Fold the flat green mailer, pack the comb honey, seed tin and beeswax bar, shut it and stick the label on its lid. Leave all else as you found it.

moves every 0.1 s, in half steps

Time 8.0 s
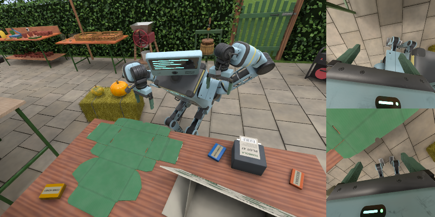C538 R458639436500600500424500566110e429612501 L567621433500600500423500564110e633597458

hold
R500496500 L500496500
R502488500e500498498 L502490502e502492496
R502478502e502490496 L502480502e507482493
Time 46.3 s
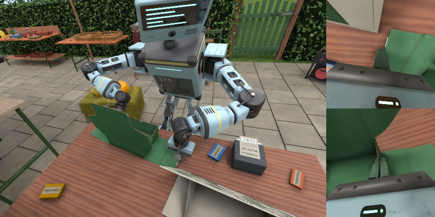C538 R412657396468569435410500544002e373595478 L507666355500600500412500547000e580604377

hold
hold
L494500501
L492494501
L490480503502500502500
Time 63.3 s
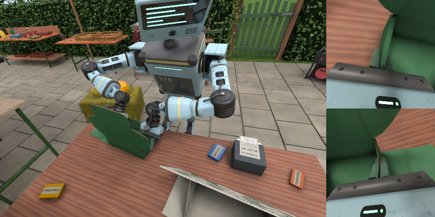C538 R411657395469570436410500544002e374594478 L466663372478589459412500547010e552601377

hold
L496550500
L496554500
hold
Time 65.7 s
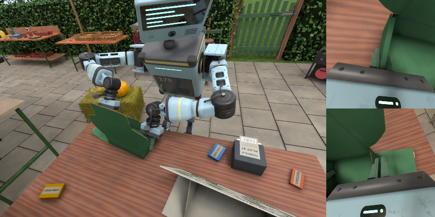C538 R404640404475582449411500545000e370583489 L466663372477589460413500549009e553602377

R443504555532504485500
R441512553534504483500
R439516547534502483500
R438524542534502483500
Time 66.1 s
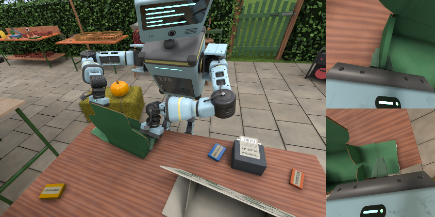C538 R391642415485595471412500547000e368582500 L466663372477589461413500549009e553601377

R432534538534502483500
R431542534532500485500
R429544531532500485500
R435542528530500485500
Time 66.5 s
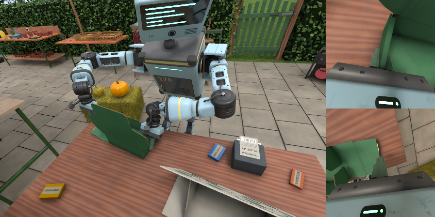C538 R376651423498600495412500548000e368585502 L466663372478589461413500549009e553601377

R460526516519500490500
hold
hold
hold
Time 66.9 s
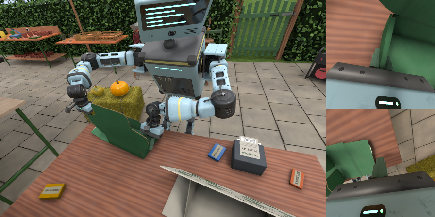C538 R373653425501600501412500548000e368586500 L466663372478589461413500549009e553601377

hold
hold
R500502498
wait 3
R508534503500502502500e500502496
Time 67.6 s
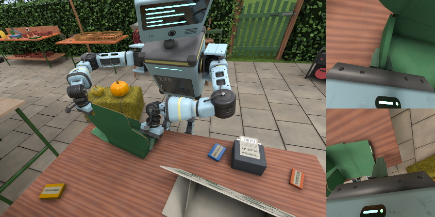C538 R373653424501600501412500548000e368586500 L466663372478589461413500549009e553601377

R516566505498506502500
R516564502
R514542497
R515520491
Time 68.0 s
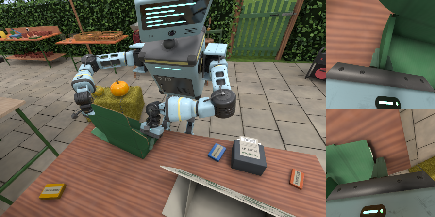C538 R377666425500600500413500550000e368589498 L466663372478589461413500549009e553601377

R517506490
R515486491
R511472493498500498500
R515458491497500492500
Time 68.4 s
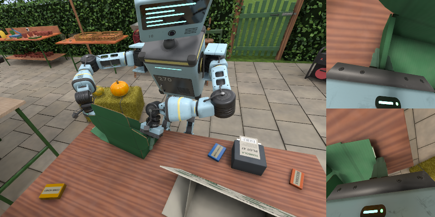C538 R379662423501600499414501550000e368589497 L466663372478589460413500549009e552601377

R519450490495500489500
R525446486493500487500
R532440481491500485500
R543436474490500481500e500482500
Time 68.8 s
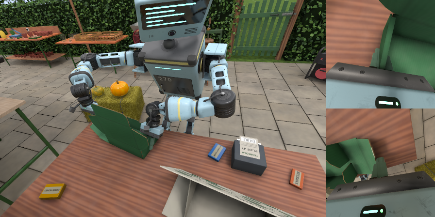C538 R385650420510599494414512550000e368586499 L466663372478589460413500549009e552601377

R553436469488500479510e501482494
R560446465488500479507e503488490
R555462467488500479516e503496488
R543480472488500479500e501502494
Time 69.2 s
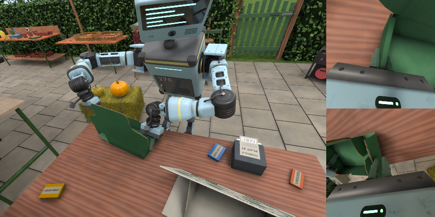C538 R397640413526595485417530548010e369584497 L467663372478589461413500548009e553601377

R526494478490500481529
R514502483490500483500
R507508487490500483540
R507510487492500483531
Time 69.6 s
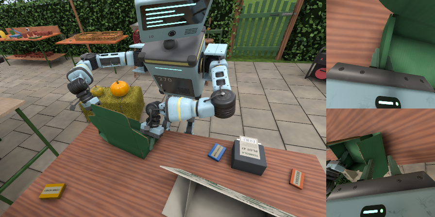C538 R400640410537591479421542545040e368586497 L467663372479589460412500548009e552601377

R511512485492500483533
R520516480489500485500
R530518477489502485512
R543522472491502485500
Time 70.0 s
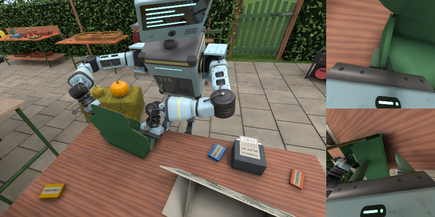C538 R405643405548583471428556541081e368590497 L467663372479589460412500548009e552601377

R553526469493500487500
R553526469495500491500
R545524474496500498491e507502471
R536520479495500508500
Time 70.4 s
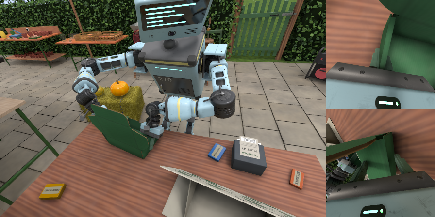C538 R416648399552579468431561539072e369593491 L467663372479589460412501548009e552601377

R530518485497500516489
R521518492498502524500
R515520495499502530493
R506520499499504534500
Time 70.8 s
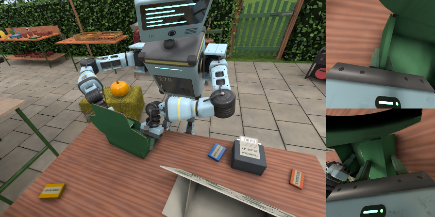C538 R419652398535587466421547539059e371589486 L467663372479589460413501549009e552601377

R502520498499504532500
R500514498500502520500
hold
R500504500
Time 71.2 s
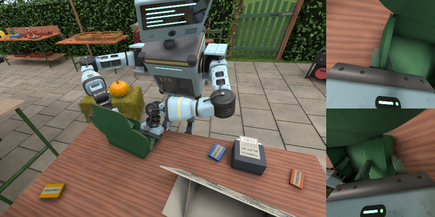C538 R420653397524591466416537540059e372587483 L467663372479589460413501549009e552601377

hold
R500504500502500502490
R498510502501502512490
R500516500502504522490
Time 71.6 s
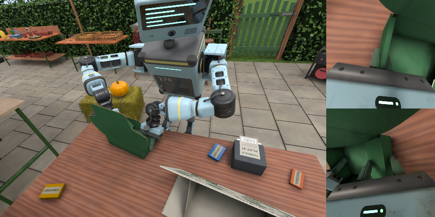C538 R419654398517592465414531541050e372586482 L467663372479589460413501549009e552601377

R498522502503506528500
R494524501503508530490e518482461
R490524503503508532489
R492524501503508534500
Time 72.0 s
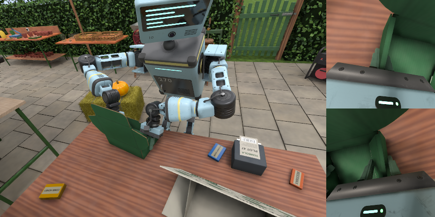C538 R418659398493594467412510546039e376583475 L467663372479589460413501549009e552601377

R490524503503508534500
R492518503502504524500
hold
hold
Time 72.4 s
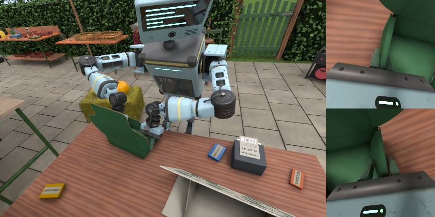C538 R417661399479593468413497549039e379582468 L467663372478589461413501549009e552601377

L500508498498498504500
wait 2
L500500500500500500500
hold
R500500500
hold
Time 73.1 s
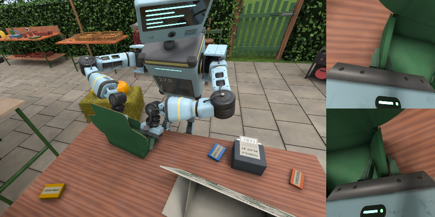C538 R417661399479593468413497549039e379582468 L466663372479589461413501549009e552601377

hold
R498502502500500504500
R496504502499502510497
R494508503499502514500 L500500498
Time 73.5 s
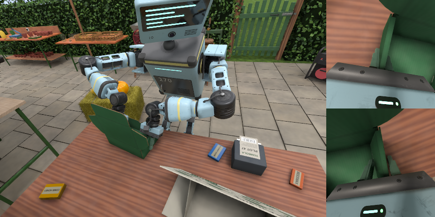C538 R416662399476592468413495549036e380582467 L466663372479589461413501549009e552601377

R493508505498500516486
R489508507499500512500
R487508507501502508490
R489506505501502506490
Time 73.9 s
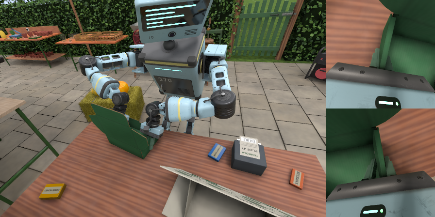C538 R415662399472590466413492549025e380582467 L467663372479590461413501550009e552601377

R489504505502502504490
R492504503500502502490
R496502502496502498492
R500500500493502493494
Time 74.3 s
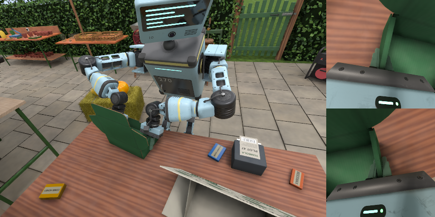C538 R414661400475590463413496549010e378583470 L467663372478590461413501550009e553601377

R500500500491502491495
R500500500494500495495
R500500500496498498495
hold
hold
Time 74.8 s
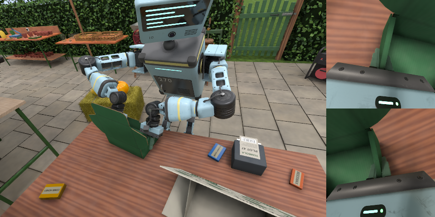C538 R414661400478589461414500550009e377584472 L466663372478589461413501550009e552601377

R500508498496498500500
R500516498496498500504
R500524500
R500532500496498502507
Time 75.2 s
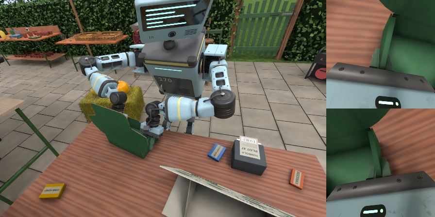C538 R414662400477589460414500550010e377584472 L467663372479590461413501549009e552601377

R500538502498498502500
R500540502
R500540502
hold
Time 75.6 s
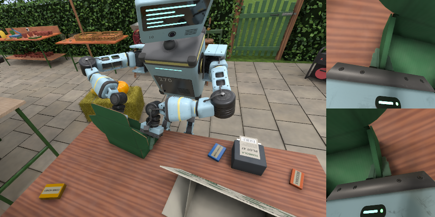C538 R414663400477589461414500550010e377585472 L467663372479590461413501549009e552601377

hold
R498522500496500502511 L498496496498500502510
R500506500496500502523e500498500 L500490498500500500524
R500484504500498500500 L502480500504500498500
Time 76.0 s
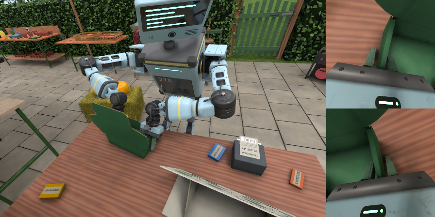C538 R415663400478590462413500550033e377584472 L467662372479590462413501549033e552601377

R503458508506498497513 L504464504508500497513
R505432515515500491500 L509440509517502494500
R506416523523500486519 L517420512523502488520
R503412530530500485500 L525412512528502485500e506448499
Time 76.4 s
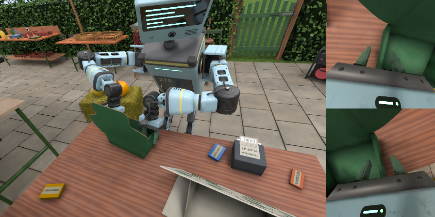C538 R416648405485595474413500550060e376577475 L470648374485595474413500550060e554595376

R499418532528500485500 L527418515528502485500e502454500
R498450520517500490500 L517450510519500490500e504474500
R499484506 L506484503
R500500500
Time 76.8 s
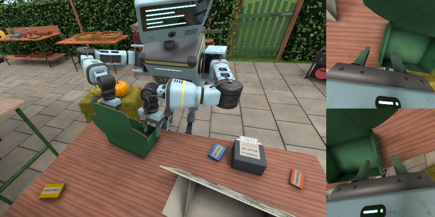C538 R415639408491598484413500550060e376572478 L473639376491599485413500550060e554588376

R500500500
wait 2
L500502502
R498500502
hold
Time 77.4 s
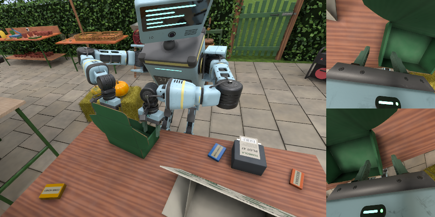C538 R415639408491598484413500550060e376572479 L473639376491598485413500550060e554588376

R500500500
hold
hold
R463488513 L525500486500486500500
R427476525 L551498475500470500500
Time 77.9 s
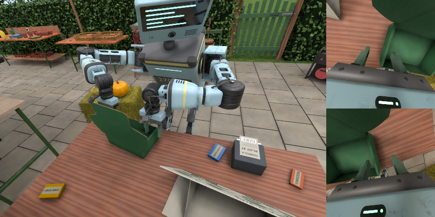C538 R410637410491598484413500550060e375572481 L476639374492598484410500543060e556588376

R415472530e477500570 L559498469500464500500
R415472528502500500490 L557498469500464500500
R413472524 L557500469500464498500
R412472522 L557500467500464498500
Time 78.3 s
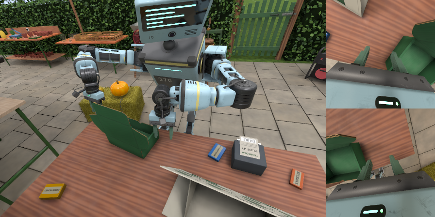C538 R391631416492598485413500550050e371573496 L489639367497598483401500517060e567589375

R410474522 L557500467500466500500e548496503
R416476518 L559500467500466500504e546492504
R449486511 L559500467500464498500
R484496502 L557500467500464500506
